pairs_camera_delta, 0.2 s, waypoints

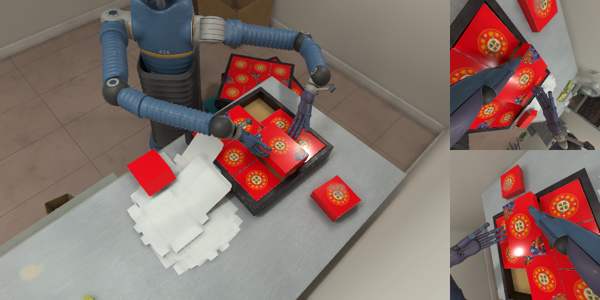R 159 -95 1345, 62 -47 63, 31 88 36, 31, tips 62 120 84, 27 160 111, 4 172 118, -18 163 112. L 283 -138 1350, -74 50 -45, -10 -75 -66, 31, tips 62 -120 84, 27 -160 111, 4 -171 118, -18 -163 112. Camera 2063, 3 -56 -83

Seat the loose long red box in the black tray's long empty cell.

R: position x=+5 y=-4 z=+2 rotation rx=+0.1 ry=-1.8 rz=+0.0 grip=-3 thumb thumb_x=+0 thumb_y=+0 thumb_z=+0 index index_x=+0 index_y=+0 index_z=+0 middle middle_x=+3 middle_y=-7 middle_z=+7 ring ring_x=+0 ring_y=+0 ring_z=+0 | L: position x=+1 y=+0 z=+4 rotation rx=-1.3 ry=-3.0 rz=+1.9 grip=-3 thumb thumb_x=+0 thumb_y=+0 thumb_z=+0 index index_x=+0 index_y=+0 index_z=+0 middle middle_x=+0 middle_y=+5 middle_z=+6 ring ring_x=+0 ring_y=+0 ring_z=+0
